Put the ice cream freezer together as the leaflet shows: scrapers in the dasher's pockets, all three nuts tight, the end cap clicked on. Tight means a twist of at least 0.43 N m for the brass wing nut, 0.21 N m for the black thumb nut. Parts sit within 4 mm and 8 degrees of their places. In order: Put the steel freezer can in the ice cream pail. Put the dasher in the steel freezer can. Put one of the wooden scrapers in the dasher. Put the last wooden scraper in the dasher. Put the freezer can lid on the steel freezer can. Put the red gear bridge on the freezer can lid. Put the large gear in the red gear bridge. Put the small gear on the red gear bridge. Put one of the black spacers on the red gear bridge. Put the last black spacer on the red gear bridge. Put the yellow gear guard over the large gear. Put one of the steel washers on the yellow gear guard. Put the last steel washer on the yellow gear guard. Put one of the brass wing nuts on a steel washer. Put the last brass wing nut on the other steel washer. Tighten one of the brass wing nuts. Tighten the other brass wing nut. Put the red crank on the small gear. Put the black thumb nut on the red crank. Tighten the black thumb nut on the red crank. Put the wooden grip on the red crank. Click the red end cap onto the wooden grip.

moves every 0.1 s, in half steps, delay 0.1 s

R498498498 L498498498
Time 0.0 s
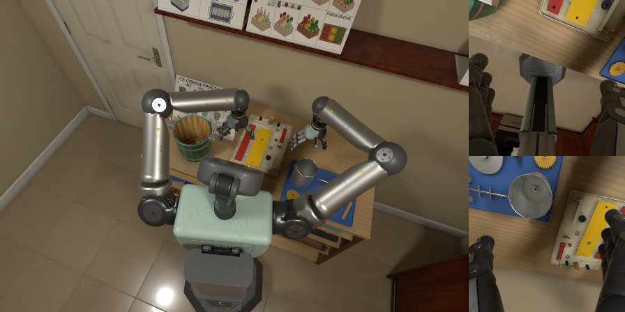C558 R597746420500600501400500509126t500425645i523574647m500574647r477574647e621660349 L514744430499600499599501490126t500576645i523426647m500426647r477426647e447657397

R498494498 L498494498
R498482498e498484504 L496484498e502486502
R496468496e498468504 L496470496e502472502
R496456496e498460504 L496456496e502462502
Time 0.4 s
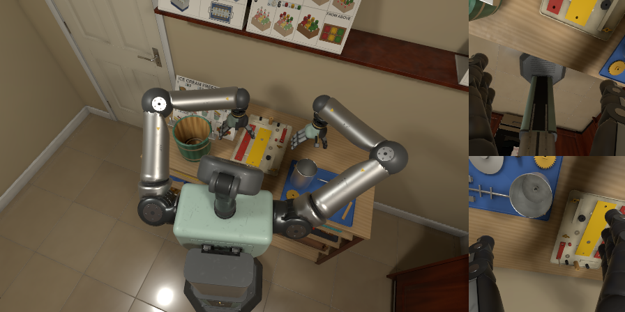C558 R597742421500600501400500510126t500425645i523574647m500574647r477574647e621657349 L514740430499600499599501490126t500576645i523426647m500426647r477426647e447654396

R496446496e496456504 L496448496e504458498
R498448498e494456504 L498448498e506456498
R498458498e496460506 L498456498e506462500
R498460498e498462506 L498460498e504464502
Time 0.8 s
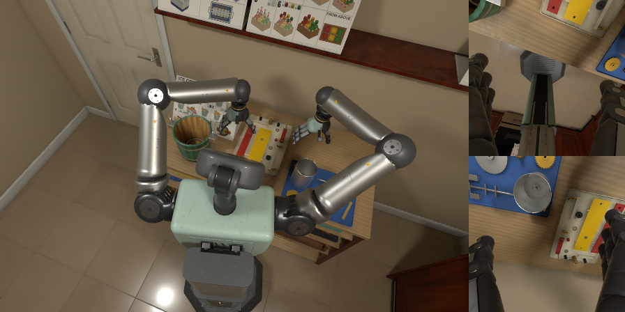C558 R597732420500600501400500509126t500425645i523574647m500574647r477574647e620647349 L514729430499600499599501490126t500576645i523426647m500426647r477426647e447644396

R498460498e498462506 L498462498e504464502
R496462498e498462506 L496464498e502464502
R496462498e498462506 L496462496e502464502
R498460496e498460506 L496460496e504462502
